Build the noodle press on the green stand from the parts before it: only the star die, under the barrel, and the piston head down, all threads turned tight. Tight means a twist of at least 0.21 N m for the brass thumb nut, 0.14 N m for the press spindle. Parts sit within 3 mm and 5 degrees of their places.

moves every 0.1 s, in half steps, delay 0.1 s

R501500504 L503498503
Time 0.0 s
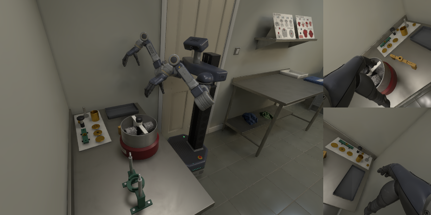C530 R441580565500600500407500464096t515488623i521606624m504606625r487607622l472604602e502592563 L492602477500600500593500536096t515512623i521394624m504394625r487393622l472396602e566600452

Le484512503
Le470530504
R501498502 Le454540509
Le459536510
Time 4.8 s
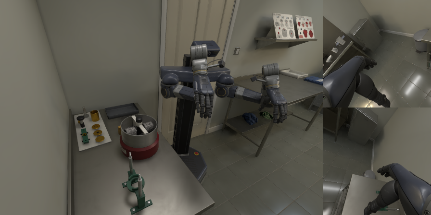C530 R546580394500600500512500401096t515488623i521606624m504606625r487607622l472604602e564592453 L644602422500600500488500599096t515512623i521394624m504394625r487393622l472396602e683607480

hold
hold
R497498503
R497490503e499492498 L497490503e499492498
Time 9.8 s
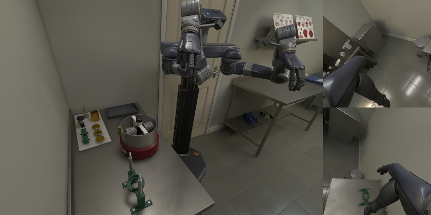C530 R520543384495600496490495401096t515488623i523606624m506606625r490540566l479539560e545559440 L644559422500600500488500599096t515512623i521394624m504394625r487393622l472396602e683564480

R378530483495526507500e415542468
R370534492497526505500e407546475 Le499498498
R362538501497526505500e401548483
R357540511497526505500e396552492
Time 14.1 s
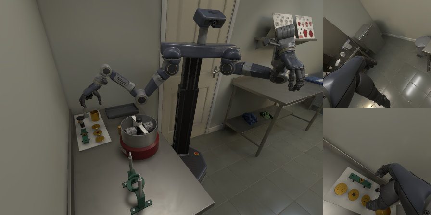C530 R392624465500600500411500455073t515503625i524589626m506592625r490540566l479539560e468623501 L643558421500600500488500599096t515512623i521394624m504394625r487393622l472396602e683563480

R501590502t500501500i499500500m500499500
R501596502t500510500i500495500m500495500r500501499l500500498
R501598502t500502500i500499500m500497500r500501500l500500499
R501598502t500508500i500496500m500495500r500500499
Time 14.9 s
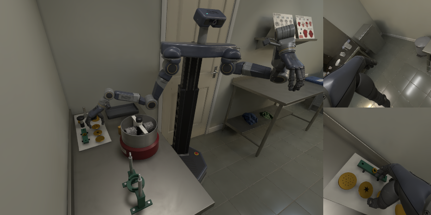C530 R392664466501600500410501456065t515507625i524587626m506587625r490540566l478539559e484634505 L643558422500600500488500599096t515512623i521394624m504394625r487393622l472396602e683563480

R500536500
R501524502
hold
R500502503
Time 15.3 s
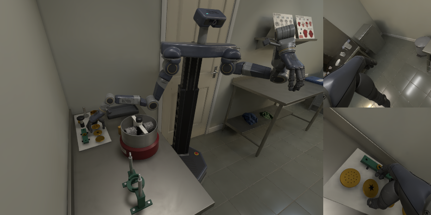C530 R392670465500600500410500456065t515507625i524587626m506587625r490540566l478539559e486634505 L643559421500600500488500599096t515512623i521394624m504394625r487393622l472396602e683563480

R500498503
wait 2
R501504502500500503500
R498510501
R498516501500500503500
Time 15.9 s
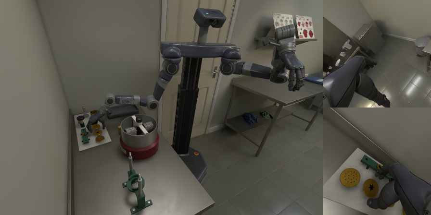C530 R392671466499600500410499456065t515507625i524587626m506587625r490540566l478539559e486635505 L643558421500600500488500599096t515512623i521394624m504394625r487393622l472396602e683563480

R500518500
R501520502498500501500
R501516502
R500510503
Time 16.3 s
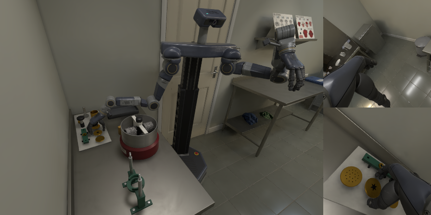C530 R392675465498600499410498456065t515507625i524587626m506587625r490540566l478539559e487635505 L643558421500600500488500599096t515512623i521394624m504394625r487393622l472396602e683563480

R500506503
hold
R501500502
Rt500504500i500497500m500496500
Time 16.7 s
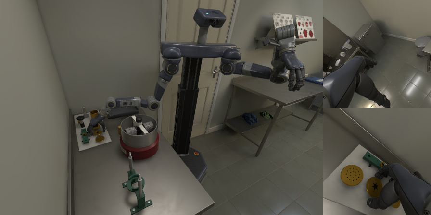C530 R392677465498600499410498456065t515507625i524587626m506587625r490540566l478539559e488635505 L643558421500600500488500599096t515512623i521394624m504394625r487393622l472396602e683563480

Rt500511500i500489500m500489500
Rt500504500i500499500m500498500r500500499
Ri500499500m501500500r501500500
Rt500502499i500499499m500498499
Rt500507499i500495499m500494499r500500498l501501498
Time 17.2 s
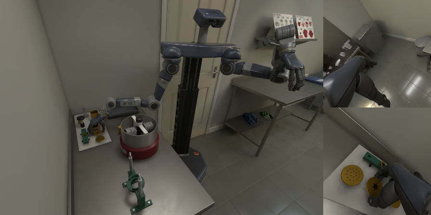C530 R392676465498600499410498456057t515511625i524583626m506583626r490540566l478539559e488635505 L643558421500600500488500599096t515512623i521394624m504394625r487393622l472396602e683563480

Rr499500497
Rt500508500i500496500l501500497
Rr500500497l500500498
Rr500500497l500500498
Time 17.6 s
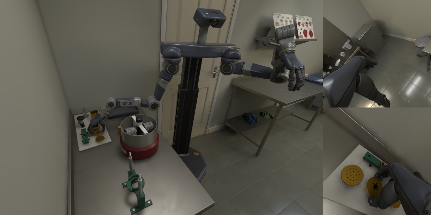C530 R392677465498600499410498456054t515512624i524581625m506581625r490540563l479539556e488635505 L643558421500600500488500599096t515512623i521394624m504394625r487393622l472396602e683563480

Rl500500498
Rr500500497l501501498
hold
R501496502
R501488502r500501498l500501499
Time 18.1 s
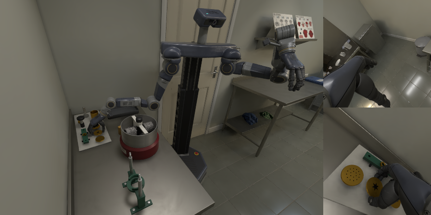C530 R392676465498600499410498456054t515512625i524581625m506581625r490540559l479540553e488635505 L643558421500600500488500599096t515512623i521394624m504394625r487393622l472396602e683563480

R501478502
R500460500
R499442496r500502499
R499424486
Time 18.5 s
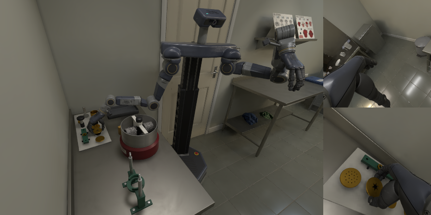C530 R392670465498600499410498456054t515512625i524581625m506581625r490541558l479541553e487635505 L643558421500600500488500599096t515512623i521394624m504394625r487393622l472396602e683563480

R499414473
R498410460e460478486
R495408450e454472481
R496410441e452468472
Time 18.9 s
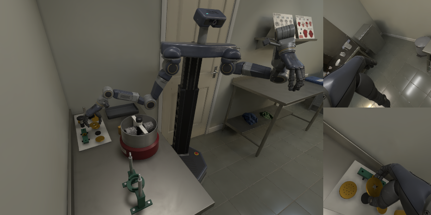C530 R391649456498600499410498456054t515512625i524581625m506581625r490543557l479541553e478630501 L643558421500600500488500599096t515512623i521394624m504394625r487393622l472396602e683563480

R500416436
R503422431
R504424425
R507428422
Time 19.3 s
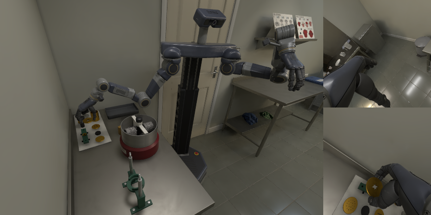C530 R391632440498600499410498456054t515512625i524581625m506581625r490543557l479541553e468621492 L643558421500600500488500599096t515512623i521394624m504394625r487393622l472396602e683563480

R509430423
R514432422
R517434419
R523438417
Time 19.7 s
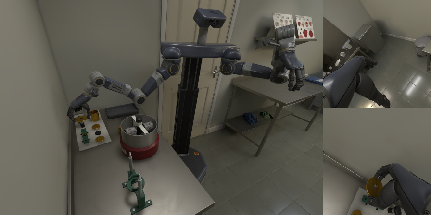C530 R393617422498600499410498456054t515512625i524581625m506581625r490543557l479541553e462610481 L643558421500600500488500599096t515512623i521394624m504394625r487393622l472396602e683563480

R527442416
R533446417498498501500
R540448419e501448450
R548452420
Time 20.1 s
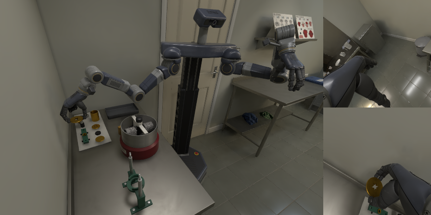C530 R400606403498600499411498455054t515512625i524581625m506581625r490543557l479541553e462598469 L643559421500600500488500599096t515512623i521394624m504394625r487393622l472396602e683563480

R555458422
R562464424
R570470428
R577478433
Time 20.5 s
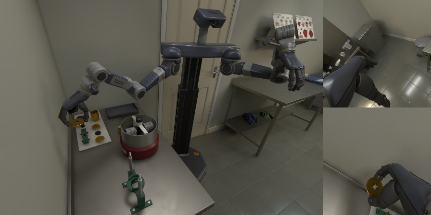C530 R413598385498600499411498455054t515512625i524581625m506581625r490543557l479541553e467589458 L643558421500600500488500599096t515512623i521394624m504394625r487393622l472396602e683563480

R583486438
R587494445
R592504451
R594514457
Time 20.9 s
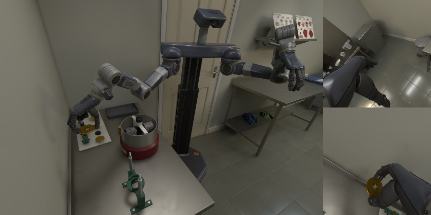C530 R432597372498600499411497455054t515512625i524581625m506581625r490543557l479541553e475587450 L643558421500600500488500599096t515512623i521394624m504394625r487393622l472396602e683563480

R595524464
R593536471
R589546477
R583556482e533528494
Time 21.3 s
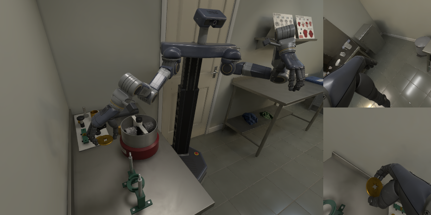C530 R452606364498600499411497455054t515512625i524581625m506581625r490543557l479541553e485592446 L644559421500600500488500599096t515512623i521394624m504394625r487393622l472396602e683563480

R578564485
R568574489t501508500i499496500
R561582492
R550590495
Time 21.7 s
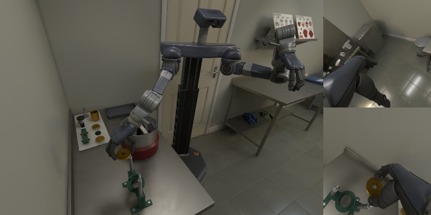C530 R466620361498600499411497455054t515512625i524581625m506581625r490543557l479541553e490598446 L644558421500600500488500599096t515512623i521394624m504394625r487393622l472396602e683563480

R540594498
R528594500
R520588499
R511572501
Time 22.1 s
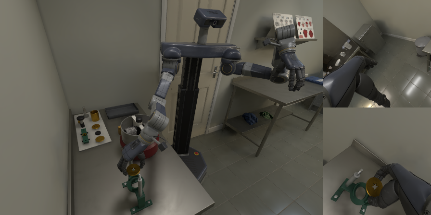C530 R474643359498600499411497455053t516512625i523581625m506581625r490543557l479541553e497609450 L644559421500600500488500599096t515512623i521394624m504394625r487393622l472396602e683563480

R507556502
R503540503
R500528503
R500514503
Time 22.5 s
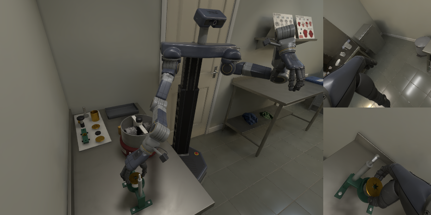C530 R475653359498600499411498455053t516512625i523581625m506581625r490543557l479541553e498611451 L644559421500600500488500599096t515512623i521394624m504394625r487393622l472396602e683563480

R500502503
hold
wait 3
R497496503
hold
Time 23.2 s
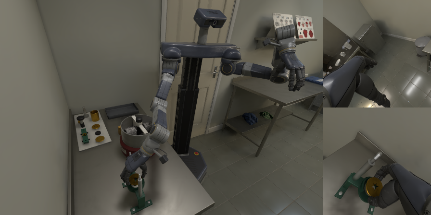C530 R475654359498600499411497455053t516512625i523581625m506581625r490543557l479541553e498611452 L644559421500600500488500599096t515512623i521394624m504394625r487393622l472396602e683563480

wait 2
R500500503
R500502503
R501506504t499508499m501496500
R501508504
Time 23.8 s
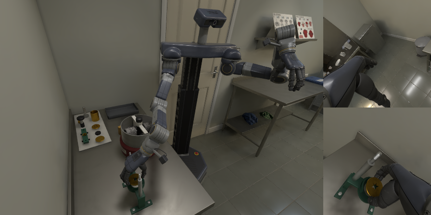C530 R475654359498600499411497455053t516512625i523581625m506581625r490543557l479541553e498611452 L644559421500600500488500599096t515512623i521394624m504394625r487393622l472396602e683563480

R500510503
R500510503
R500510503
R500508503
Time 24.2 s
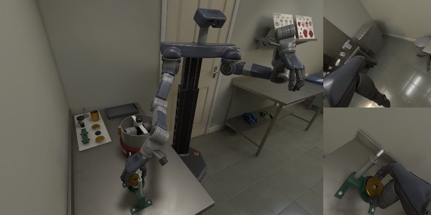C530 R475657359498600499411497455054t514512625i523581625m507581626r490543557l479541553e498611452 L644559421500600500488500599096t515512623i521394624m504394625r487393622l472396602e683563480

hold
Rt501508499
hold
hold
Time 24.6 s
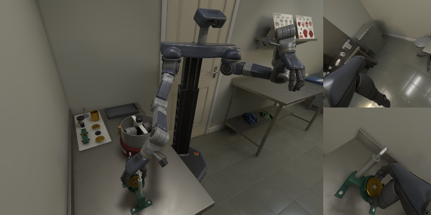C530 R475658359498600499411498455053t515512624i523581625m507581626r490543557l479541553e499611452 L644559421500600500488500599096t515512623i521394624m504394625r487393622l472396602e683563480

R500500503t501504500i500498500m500498500
Rt499500500i500499500m500500501
Rt500498500i500502500m500502500
Rt500497500i500503500m500503500
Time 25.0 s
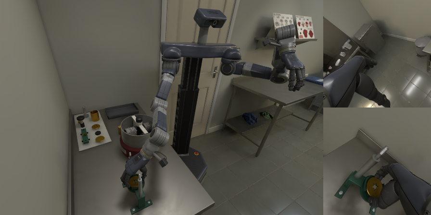C530 R475658359498600499411498455055t515511624i524581626m507582626r490543557l479541553e499611452 L644559422500600500488500599096t515512623i521394624m504394625r487393622l472396602e683563480

Rt500496500i500505500m500504499
Rm500504499r500499502l500499501
Ri500502500l500498504
Rm499501500r500497504l500499503
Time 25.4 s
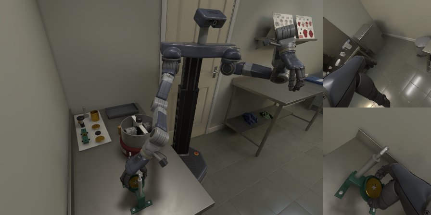C530 R475658359498600499411498455063t515508624i524586626m507586625r490542559l478540554e499611452 L644559421500600500488500599096t515512623i521394624m504394625r487393622l472396602e683563480

R501492504r500497504l500500503
R501484504l500500503
R498468504t500498500i500502500m500501500r500500502l500500502
R498450504500504500500r500500502l500500502
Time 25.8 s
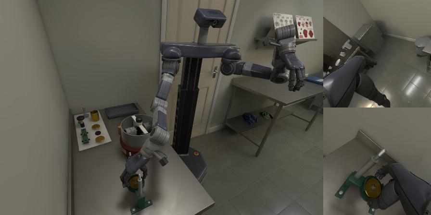C530 R475655360498600499411498455064t515507624i524586626m506587625r491539563l478540558e498611452 L644559421500600500488500599096t515512623i521394624m504394625r487393622l472396602e683563480

R498434501500506500500
R500418500500506500500r500500502e492468481
R500412503500508500500r499501502l501499501
R498414504500510500500
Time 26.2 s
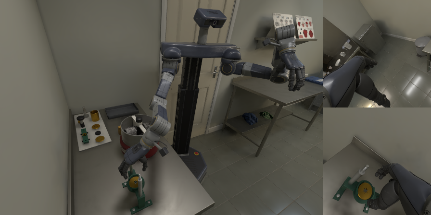C530 R475638360497600499408497460067t515506624i524587626m506587625r490539565l478540559e497606448 L644559421500600500488500599096t515512623i521394624m504394625r487393622l472396602e683563480

R488424510499508498500r500501501
R470432520500508500500
R446446531502508499500
R429456542502508499500
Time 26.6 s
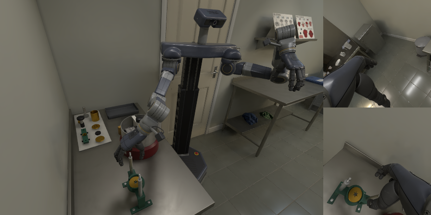C530 R469623363498600499406498466067t515506624i524587626m506587625r490540566l479539560e493601447 L644559421500600500488500599096t515512623i521394624m504394625r487393622l472396602e683563480

R416466552500510500500
R414476559500510500500
R414484562500508500500
R417488562500508500500
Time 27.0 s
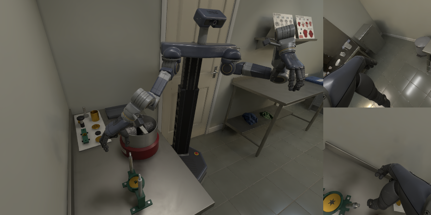C530 R450618375498600499404498472067t515506624i524587626m506587625r490540566l479539560e484604453 L643558422500600500488500599096t515512623i521394624m504394625r487393622l472396602e683563480

R418490564500508500500e460510533
R419494568502508499500e459510536
R420498570502510499500e465512536
R423500573500510500500
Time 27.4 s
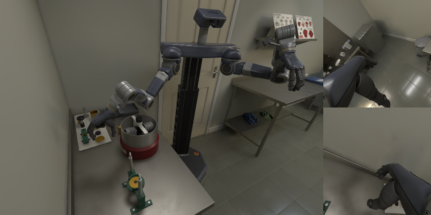C530 R434616388499600500402499478067t515506624i524587626m506587625r490540566l479539560e477606459 L643559421500600500488500599096t515512623i521394624m504394625r487393622l472396602e683563480

R424500575501508502500
R428502576501508502500
R431506580500510500500
R432508581500510500500
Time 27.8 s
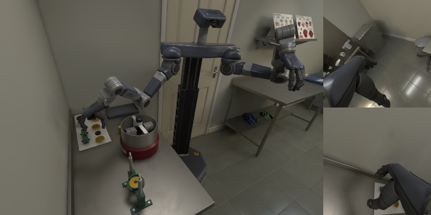C530 R416617407499600500401499486067t515506624i524587626m506587625r490540566l479539560e470611470 L643558421500600500488500599096t515512623i521394624m504394625r487393622l472396602e683563480

R436510583500508500500
R437510584500508500500
R441512586500508500500e483512545
R445512588500508500500
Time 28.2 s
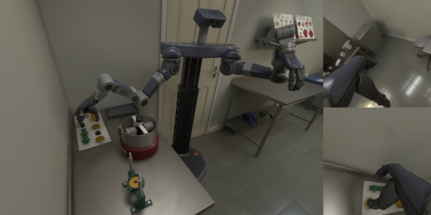C530 R402620425499600500400499492067t515506624i524587626m506587625r490540566l479539560e467614479 L643558421500600500488500599096t515512623i521394624m504394625r487393622l472396602e683563480

R447514590500510500500
R448516591501510502500
R452518593501508502500
R458520594500508500500
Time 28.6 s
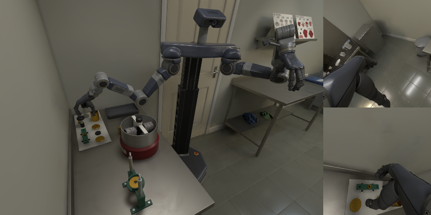C530 R390624445499600501400499499067t515506624i524587626m506587625r490540566l479539560e466617488 L643558421500600500488500599096t515512623i521394624m504394625r487393622l472396602e683563480

R459520595500510500500
R462524596500510500500e498512542
R464526596500508500500
R467528596500508500500
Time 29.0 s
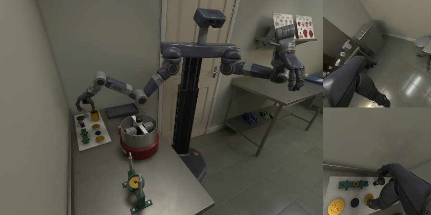C530 R382630466500600501400500505067t515506624i524587626m506587625r490540566l479539560e466620498 L643558422500600500488500599096t515512623i521394624m504394625r487393622l472396602e683563480

R470528596500510500500
R473532597500508500500
R474536595501508502500
R476540594501510502500
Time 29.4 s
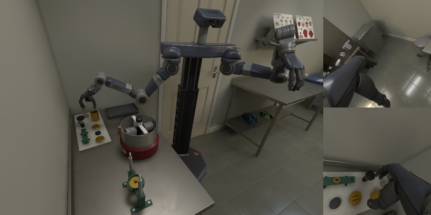C530 R375637487500600501401500512067t515506624i524588626m506587625r490540566l479539560e467623504 L643558421500600500488500599096t515512623i521394624m504394625r487393622l472396602e683563480

R481546590500510500500e512510511
R484550582500508500500e513510494
R489550566500508500500e513510497
R494550546501508502500
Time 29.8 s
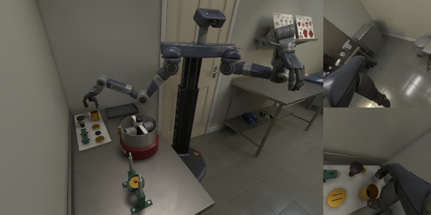C530 R372648505500600500402500519067t515506624i524588626m506587625r490540566l479539560e470625506 L643558422500600500488500599096t515512623i521394624m504394625r487393622l472396602e683563480

R497542531501508502500
R500530516500506500500
R501516507500504500500
R501506502
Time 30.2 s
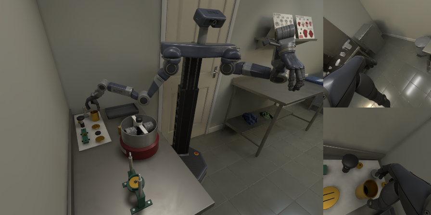C530 R371655509500600501403500523067t515506624i524588626m506587625r490540566l479539560e471626507 L643558421500600500488500599096t515512623i521394624m504394625r487393622l472396602e683563480

hold
hold
hold
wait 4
R503508503
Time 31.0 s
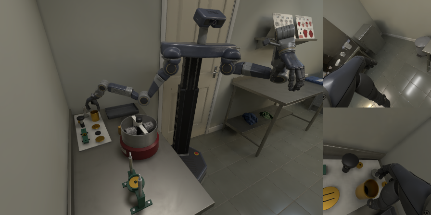C530 R371655509500600501403500523067t515506624i524588626m506587625r490540566l479539560e472626506 L643558421500600500488500599096t515512623i521394624m504394625r487393622l472396602e683563480

R503516503
R503524503
R501528502
R503528500497500500500
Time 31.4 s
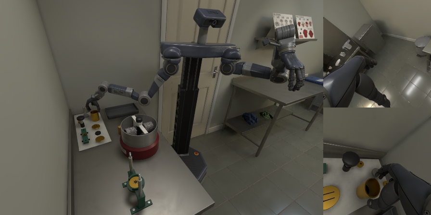C530 R372660509500600501403500523067t515506624i524588626m506587625r490540566l479539560e473627506 L643558421500600500488500599096t515512623i521394624m504394625r487393622l472396602e683563480

R501522502t500504500i500496500m500496500
R501516502500500500500t500512500i500489500m500488500
R501508502i500489500
R501502502t501504500i500499500m500499500
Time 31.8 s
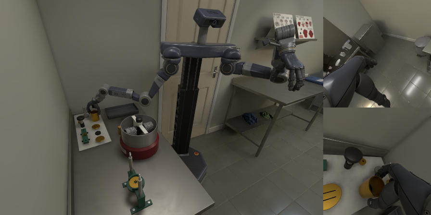C530 R372664509500600500403500523055t515512625i524581626m506581626r490540566l479539560e474628506 L643558421500600500488500599096t515512623i521394624m504394625r487393622l472396602e683563480

Rt501517498i499495499m500494498r500500498l500500498
Rt503532493i499488498m499487496r500500497l500500497
Rt503537490i498483497m499483495l501500497
Rt503535491r500500497l501501497
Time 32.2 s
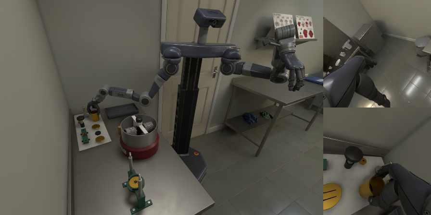C530 R372664509500600500403500523051t515515624i524581625m506581625r490540563l479539557e474628506 L643559421500600500488500599096t515512623i521394624m504394625r487393622l472396602e683563480

Rt503538489i498479496m500479494r500500497
Rr500500497l500500498
Rt502537490r500500497l500500498
Rt502534491i499481497m500481495l500500498
R501500502t502532492i499482498m500482496r500501497l500501498
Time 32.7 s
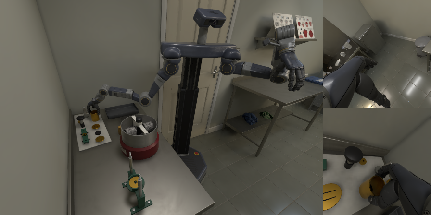C530 R372664509500600500403500523051t515515624i524581625m506581625r491540560l479540554e474628506 L643558422500600500488500599096t515512623i521394624m504394625r487393622l472396602e683563480

R501498502t501528494i498484498m500484497l500501498
R501490502t501527494i498485498
R503478500500496500500t501526495i498486498m500485497r499501499l500501499e498498491
R501458494498494501500t502525495e495494484
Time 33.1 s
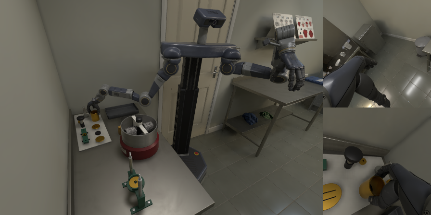C530 R372664509501600500403501523051t514514624i524580626m506581626r491541557l479541552e474628506 L643558421500600500488500599096t515512623i521394624m504394625r487393622l472396602e683563480

R501440489500494503500t502524495i499487498m500486496r499501499l500501499
R505424475501492502500r500501499
R510416458500492500500t502526494i498486498
R513414443500492500500t502530493i498485498m499485496r500501499
